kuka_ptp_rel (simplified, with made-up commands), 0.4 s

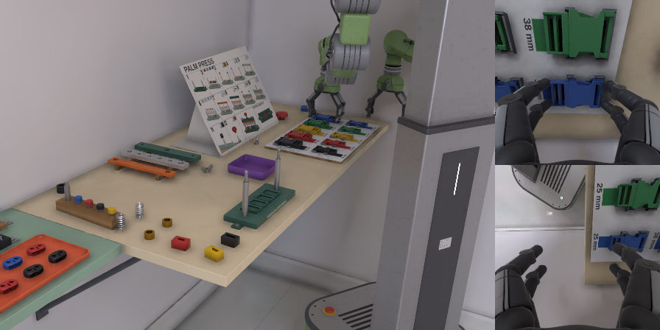R joints -5 -67 83 85 40 -123 14, 319 -187 66, 3 -4 -100, 83 55 0, 106, tips 18 -61 147, 18 61 147, -18 61 147, -18 -61 147. L joints -31 11 39 48 41 -121 -74, 506 -56 27, 1 0 -100, 83 55 1, 82, tips 18 49 147, 18 -49 147, -18 -49 147, -18 48 146. Torso joints 728. Base. Camera -1186 1240 657, 80 -46 -37, -49 -87 4

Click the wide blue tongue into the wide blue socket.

R: PTP_REL {A1 -0.08, A2 -0.20, A3 -0.04, A4 0.25, A5 -0.06, A6 0.07, A7 0.04}
R: GRIP(105.6)
L: PTP_REL {A1 -0.10, A2 -9.55, A3 14.63, A4 3.59, A5 9.19, A6 -14.39, A7 9.27}
L: GRIP(117.3)
L: SET_thumb({thumb_x 0.7, thumb_y 14.0, thumb_z 0.2})
L: SET_index({index_x 0.0, index_y -15.3, index_z 0.2})
L: SET_middle({middle_x 0.0, middle_y -15.3, middle_z 0.2})
L: SET_ring({ring_x 0.0, ring_y 14.6, ring_z 0.3})
